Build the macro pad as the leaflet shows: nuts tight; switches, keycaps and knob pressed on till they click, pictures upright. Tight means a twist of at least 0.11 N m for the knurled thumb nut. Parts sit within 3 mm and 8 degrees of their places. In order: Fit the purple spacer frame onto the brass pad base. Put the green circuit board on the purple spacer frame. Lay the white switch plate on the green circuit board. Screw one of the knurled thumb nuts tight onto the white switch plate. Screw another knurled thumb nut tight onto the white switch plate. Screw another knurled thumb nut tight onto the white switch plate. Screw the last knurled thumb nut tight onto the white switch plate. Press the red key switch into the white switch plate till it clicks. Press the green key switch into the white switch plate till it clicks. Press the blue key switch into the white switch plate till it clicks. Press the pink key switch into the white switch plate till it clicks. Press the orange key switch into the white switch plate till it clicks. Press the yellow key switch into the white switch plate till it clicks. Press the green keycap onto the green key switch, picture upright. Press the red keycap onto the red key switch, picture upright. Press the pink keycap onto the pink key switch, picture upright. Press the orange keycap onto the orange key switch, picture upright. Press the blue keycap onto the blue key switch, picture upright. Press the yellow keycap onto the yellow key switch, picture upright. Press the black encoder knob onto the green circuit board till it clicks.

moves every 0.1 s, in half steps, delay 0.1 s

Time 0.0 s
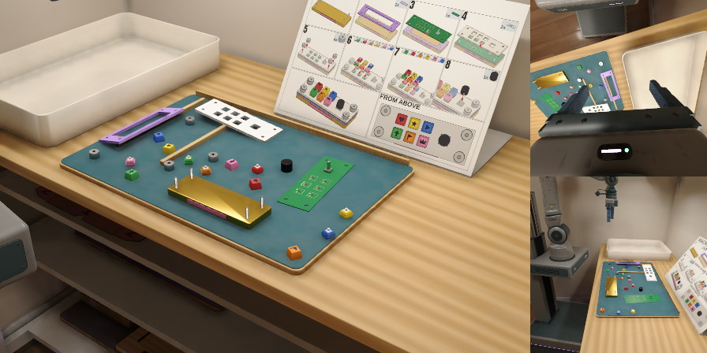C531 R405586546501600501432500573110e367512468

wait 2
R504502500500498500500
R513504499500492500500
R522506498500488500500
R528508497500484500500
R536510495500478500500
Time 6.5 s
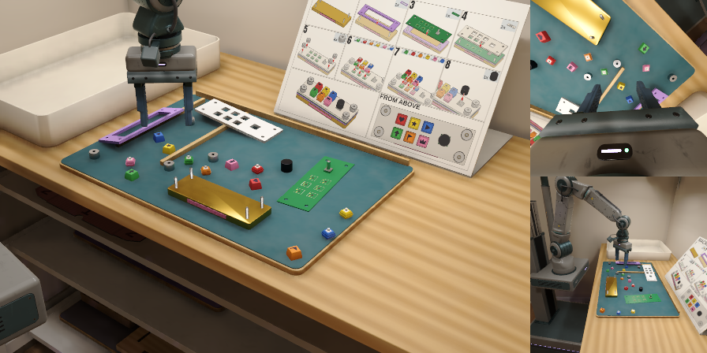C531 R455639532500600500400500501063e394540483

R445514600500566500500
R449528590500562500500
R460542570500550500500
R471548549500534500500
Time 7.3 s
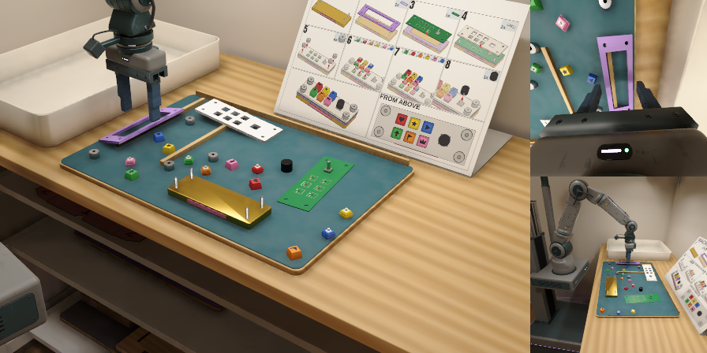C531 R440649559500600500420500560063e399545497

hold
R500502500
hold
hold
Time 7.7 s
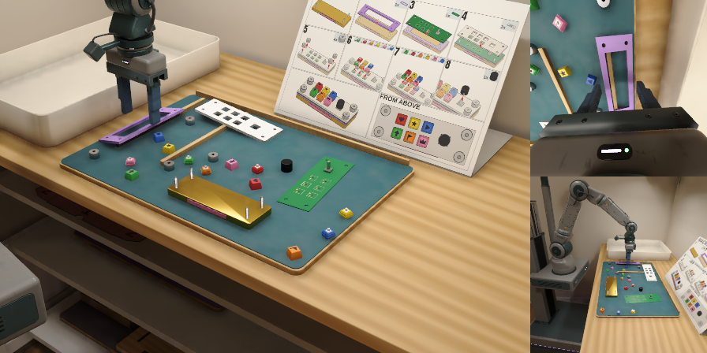C531 R440650560500600500420500561063e400545498

R501514502
R502526503
R504530502
R502522499
R500514500
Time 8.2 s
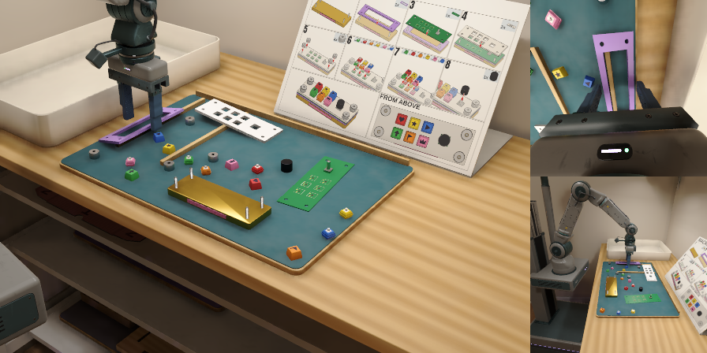C531 R440655560499600500420500561063e402546499

R498508501
R500504500
hold
hold
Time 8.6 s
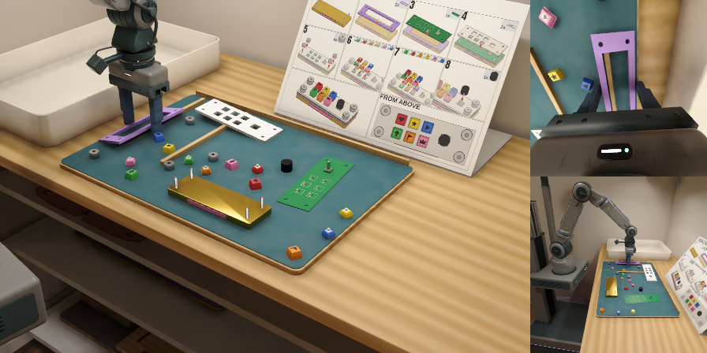C531 R440657560500600500420500561063e402547500

hold
R500500500502500499491
hold
hold
hold
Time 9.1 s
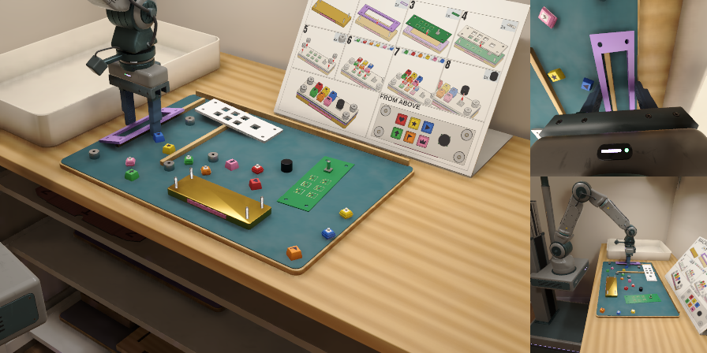C531 R440657560500600501420500561057e402546500

R500498500500500500497
R500484500
R502468496500502500500
R517452474502518499500
R534448447505536497500
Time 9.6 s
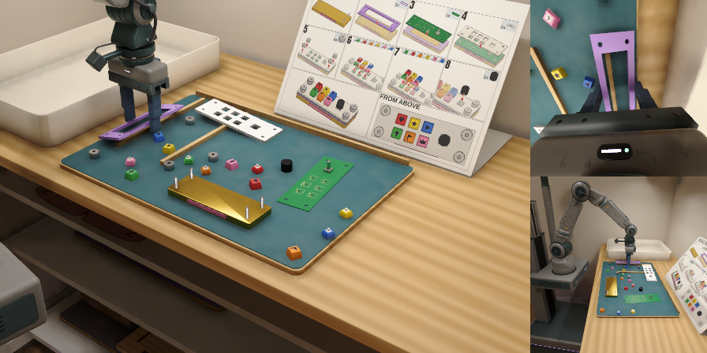C531 R440654560500600501421500561056e401546499

R548462421507554496500
R556482407507564496500
R561496399508570498500
R563500398511570498500
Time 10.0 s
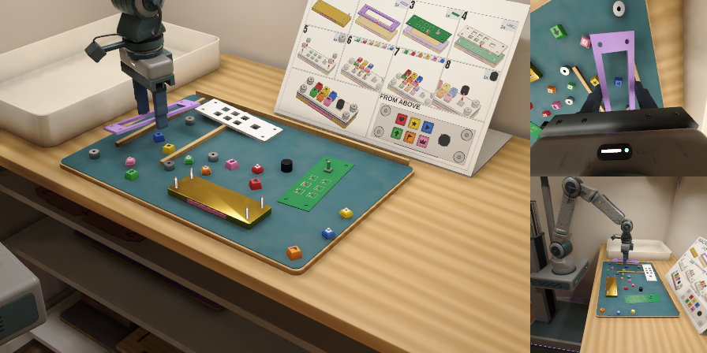C531 R449646546503600504445498584056e395542490

R563500398513570499500
R564500400513570499500
R564500400513570502500
R562500401513568502500
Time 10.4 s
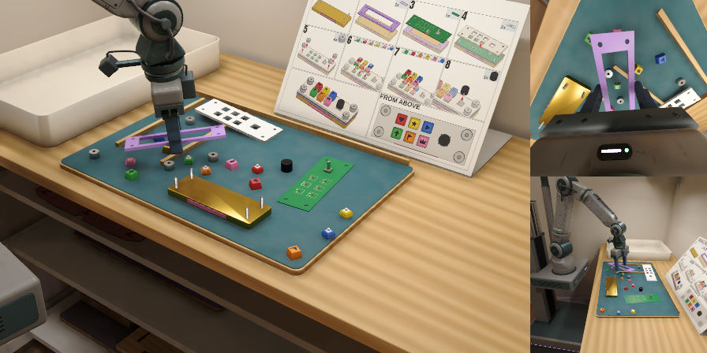C531 R462646525507599511492490599056e393540483

R561500402514568504500
R558500406514564504500
R552502419512556505500
R540506435511544503500
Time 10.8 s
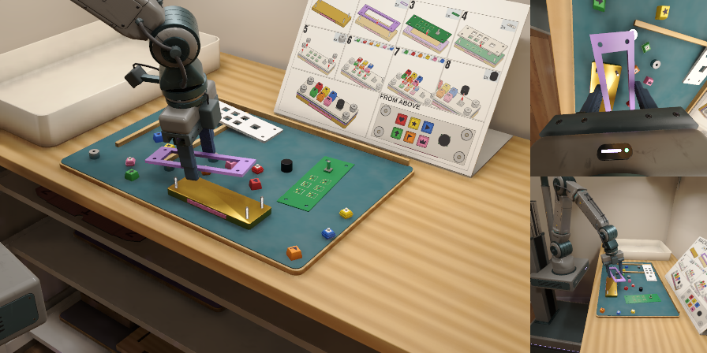C531 R474646504511598516538480590056e396540479

R525508460505526501500
R512510481503512501500
R504510495500504500500
R501508497500502500500
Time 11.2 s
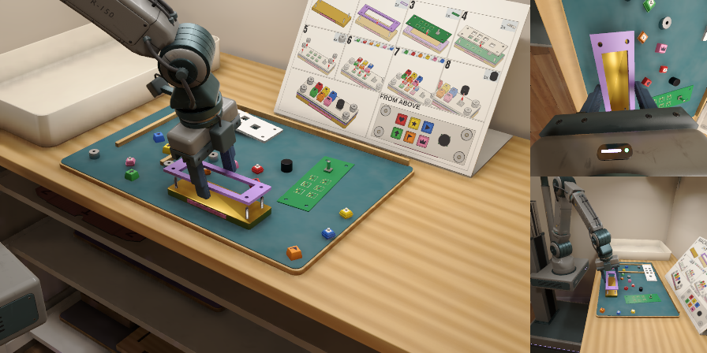C531 R480648495514597519557477579056e399541477

hold
R500502500
hold
R500500500
hold
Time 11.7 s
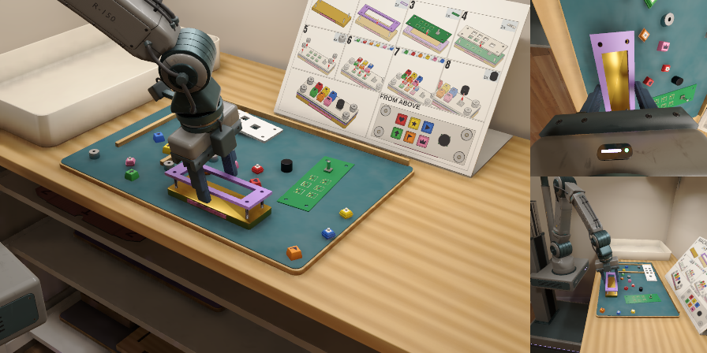C531 R480649495514597519558477578056e400541477

R501500502500502500500
R501504502
R501508502
R500510500
R500510500
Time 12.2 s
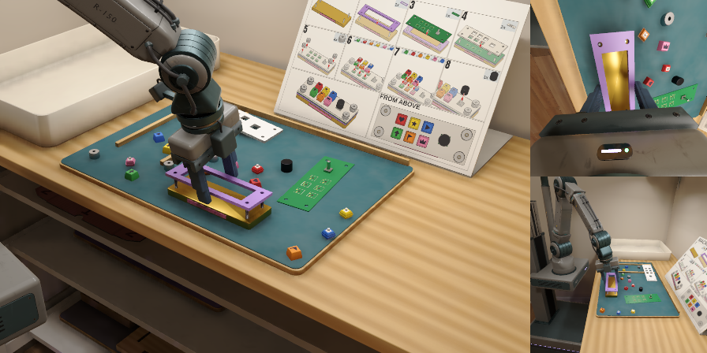C531 R480650495514597519559477578056e401542478

R500510500
R500510500
R500512500
R500512500
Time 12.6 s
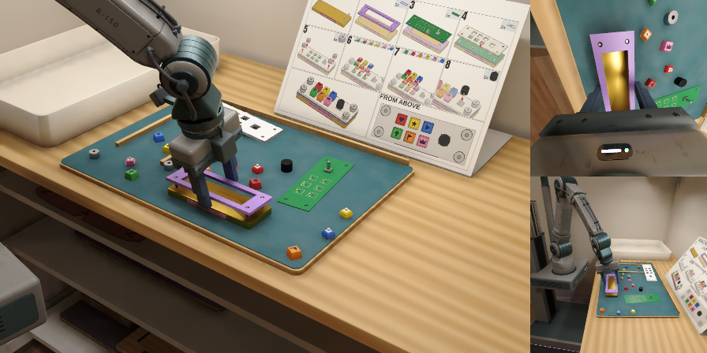C531 R480652495514597519559477578056e402542478

R500500500
hold
hold
hold
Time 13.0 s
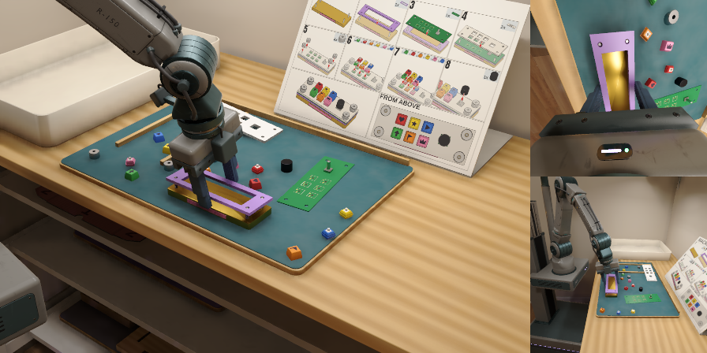C531 R480652495514597518559477578056e402542478

hold
hold
R500488500
R500480500
R500482500
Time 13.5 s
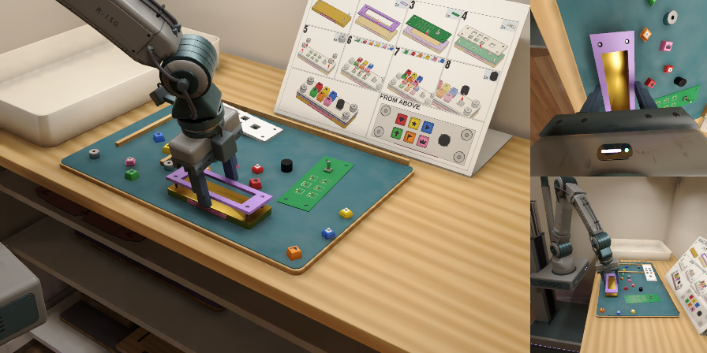C531 R480650495514597519559477578056e402542478

hold
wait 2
R500502500
R500504500
R500508500
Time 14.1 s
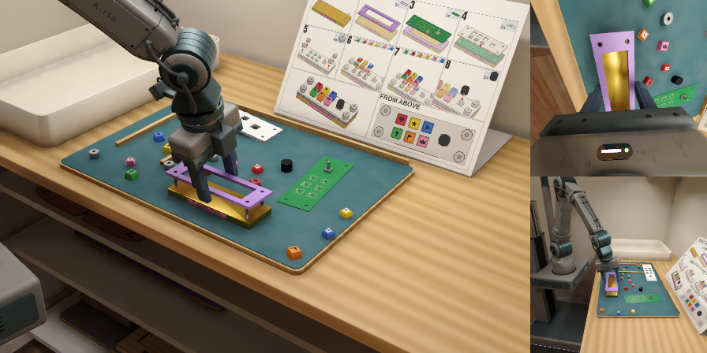C531 R480649495514597519559477578056e400542478

R500510500
R500512500
R500512500
R500512500
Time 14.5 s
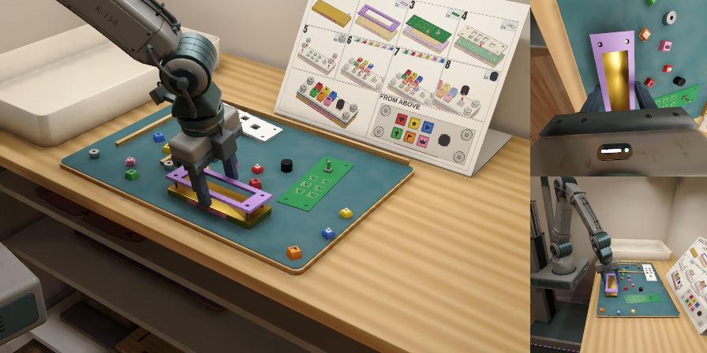C531 R480651495514597519559477578056e402542478

R500512500
R500500500
hold
hold
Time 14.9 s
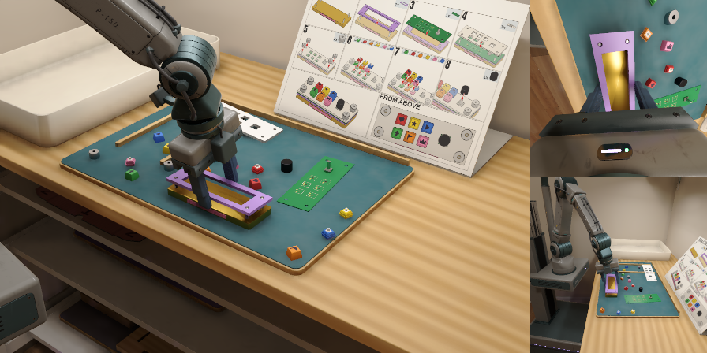C531 R480652495514597518559477578056e402542478

hold
hold
hold
R500488500
R500480500
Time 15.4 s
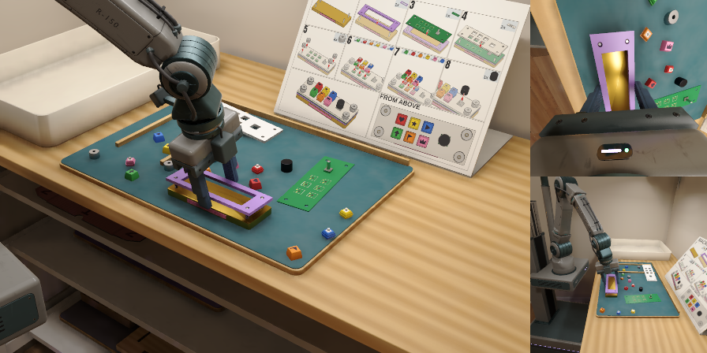C531 R480652495514597519559477578056e402542478

R500482500
hold
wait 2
R500502500
R500506500
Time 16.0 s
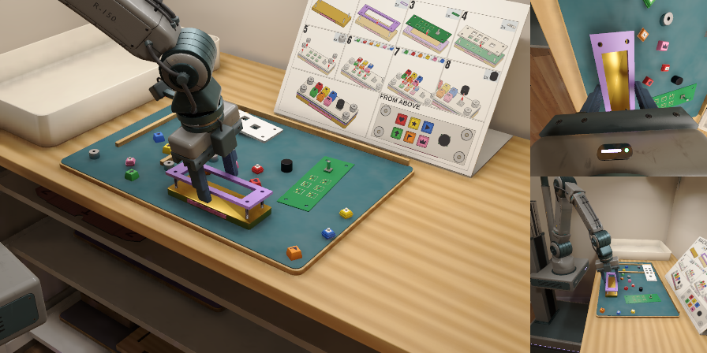C531 R480649495514597519559477578056e400541478

R500508500
R500510500
R500512500
R500512500
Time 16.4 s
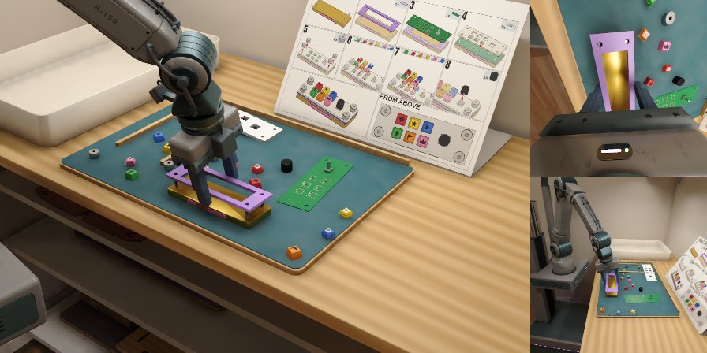C531 R480650495514597519559477578056e401542478

R500512500
R500512500
R500500500
hold
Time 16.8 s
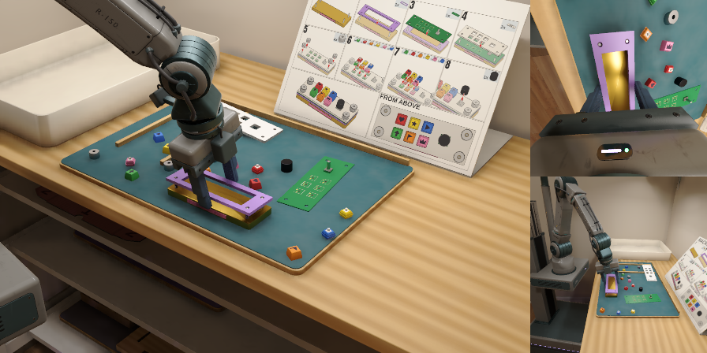C531 R480652495514597518559477578056e402542478

hold
hold
hold
hold
R500488500
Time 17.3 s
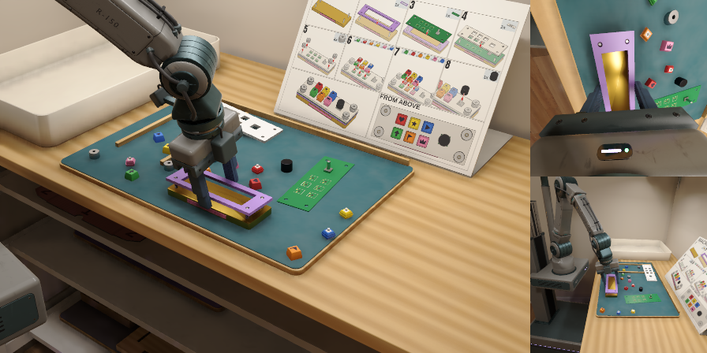C531 R480652495514597519559477578056e402542478

R500480500
R500482500
hold
hold
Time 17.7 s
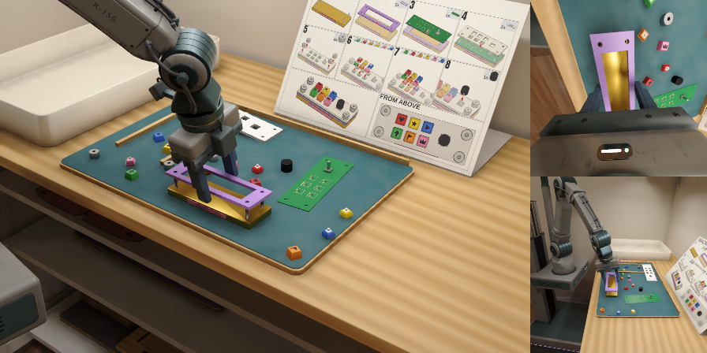C531 R480649495514597519559477578056e400542478

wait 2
R500506500
R500510500
R500512500
R500510500
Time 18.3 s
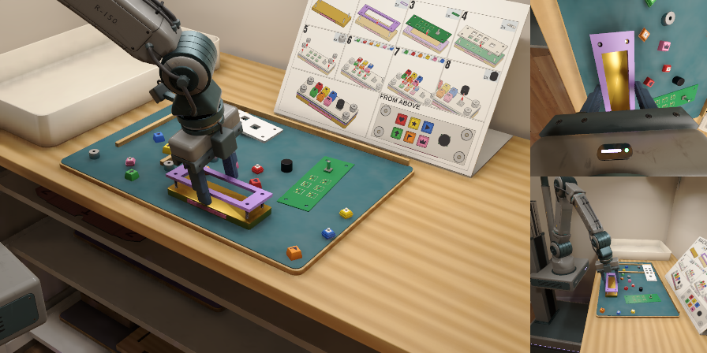C531 R480650495514597519559477578056e401542478

R500512500
R500512500
R500512500
R500500500
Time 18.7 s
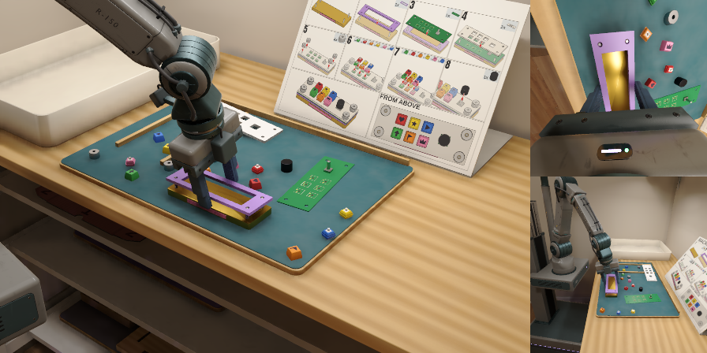C531 R480652495514597519559477578056e402542478

hold
hold
hold
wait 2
R500488500
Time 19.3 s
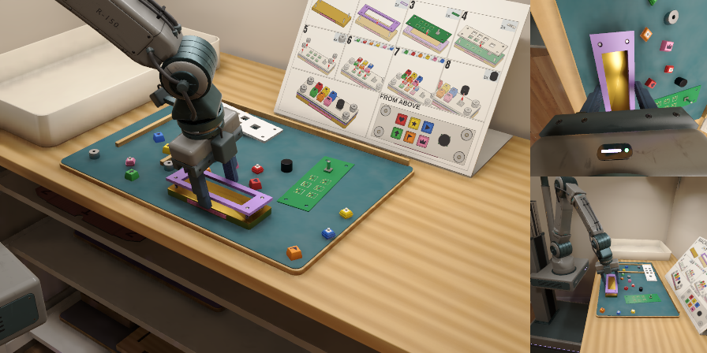C531 R480652495514597519559477578056e402542478

R500480500
R500482500
hold
R500498500
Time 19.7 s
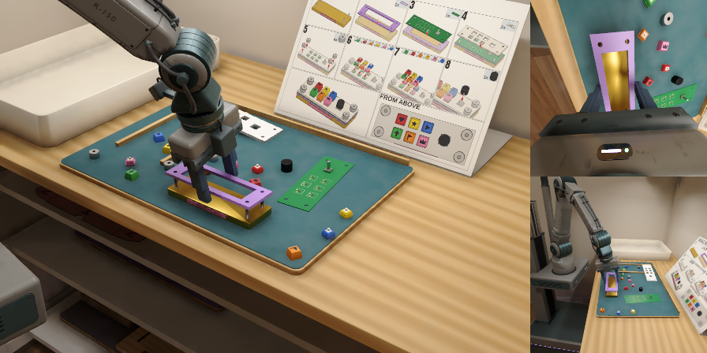C531 R480649495514597519559477578056e400542478

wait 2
R502502496
R508504493
R508504493499500498500
R503506498
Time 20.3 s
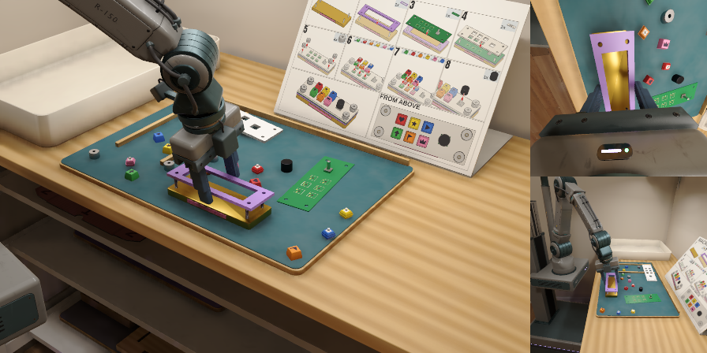C531 R481649494514597519559477578056e401542478

R500506500
R500508500
R500506500
R500500500
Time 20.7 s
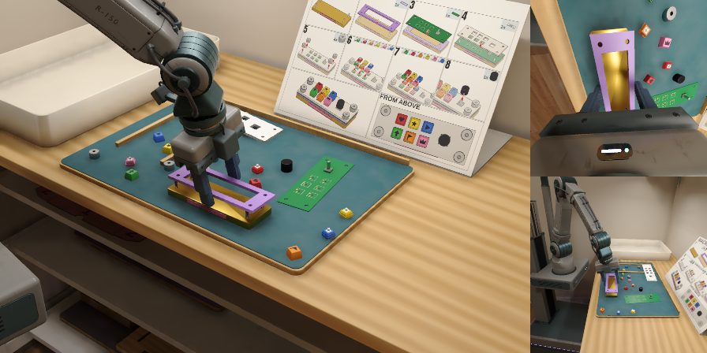C531 R481650494515597518558476578056e401542478

hold
hold
hold
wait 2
R500500500500500500518
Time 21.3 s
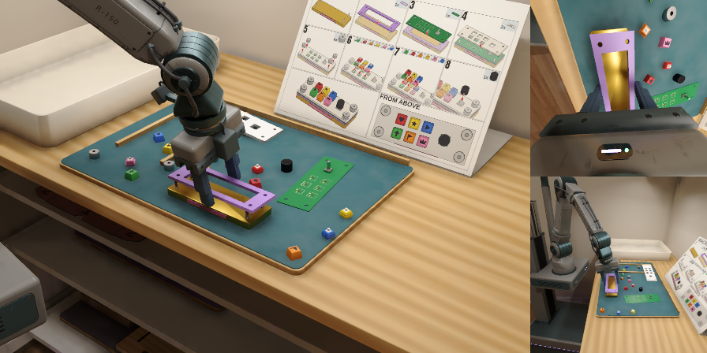C531 R481650494515597518558477578056e401542478

hold
hold
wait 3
R500500500498500504500
R500498500492500507500
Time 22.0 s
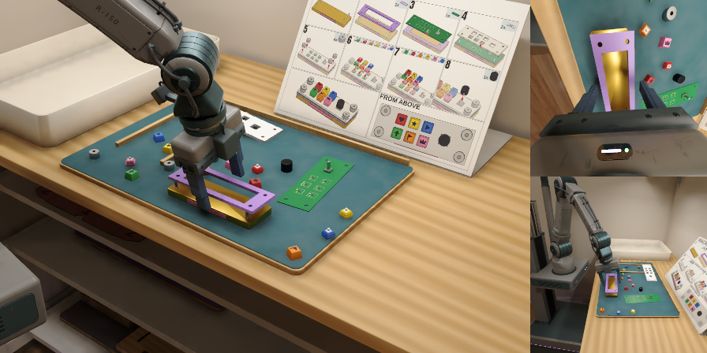C531 R481650494515597518558477578074e401542478

R500496500484498512500
R497492499477498516500
R499492498477500516500
R499494498482500513500
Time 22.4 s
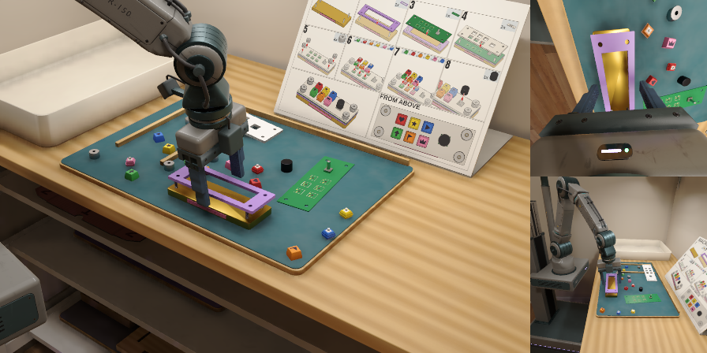C531 R481649494507599509559489580074e404543481

R499498498489500509500
R499500498495500503500
hold
hold
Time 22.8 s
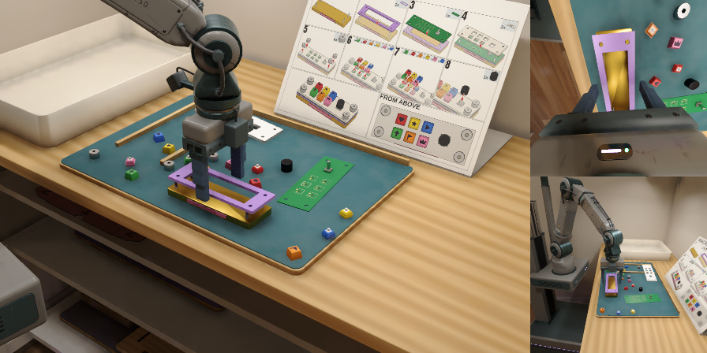C531 R481648493500600500560500580074e406544483

hold
R500500500500500500480
hold
hold
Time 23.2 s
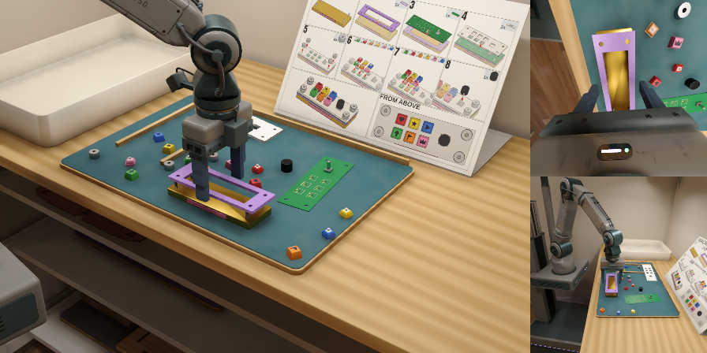C531 R481648493501600500560500580060e406544483

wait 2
R500500500500500500496
R498496501
R498492504
R496490505
R496494505
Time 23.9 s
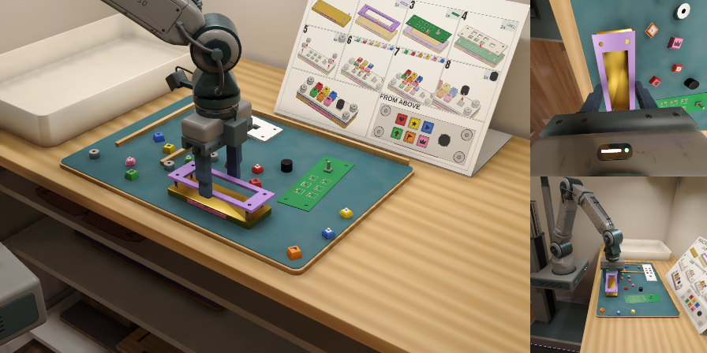C531 R480648494501600500560500580057e406544483

R495498503
hold
hold
hold
